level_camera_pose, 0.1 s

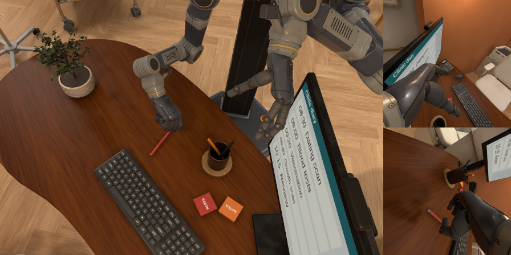R -66 897 525, -20 91 -36, 84 -3 -54, 13, tips 18 27 107, 18 66 108, 6 43 75, -10 40 66, -22 39 60. L 131 507 339, -63 73 -27, -46 -7 88, 96, tips 15 12 123, 21 -106 124, 4 -106 125, -13 -107 122, -28 -104 102. Camera 1696, 2 86 51, 100 -3 0
R484724381480591464584497446013t500500500i500500500m500500500r500500500l500500500 L533627335437573473454493588096t500500500i500500500m500500500r500500500l500500500

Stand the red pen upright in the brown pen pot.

Rt500500499i500499499l501500500
